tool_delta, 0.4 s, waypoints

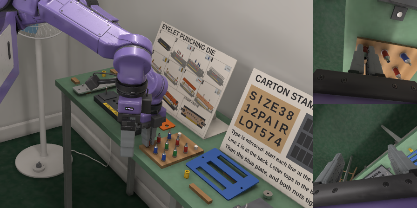R -19 601 903, 0 100 0, 1 0 100, 94. L 38 866 1295, 0 100 0, 81 0 58, 11. Base. Camera 902, 4 49 87, 100 -8 0

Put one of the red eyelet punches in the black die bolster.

R500500500 L512502442500500500496
